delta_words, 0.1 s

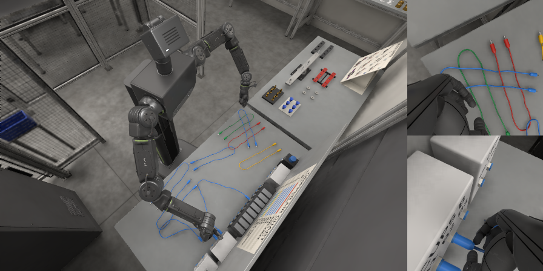R 76 1107 -13, 55 83 10, -64 50 -58, 4, tips 14 28 90, 16 51 91, 5 37 59, -8 35 51, -18 33 47. L 290 1024 764, -36 36 -86, -43 -88 -19, 10, tips 15 -23 90, 14 -56 92, 5 -37 62, -8 -34 55, -18 -33 50. Base. Camera 1160, 2 89 46, 100 -2 0

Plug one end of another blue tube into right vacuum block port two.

R left 15 up 13 away 5 ccw 1 open 8t500495500i498505500m500500503r500499504l500500503 L right 0 open 1i499500500m500500500r500500500l500500499 B500500500
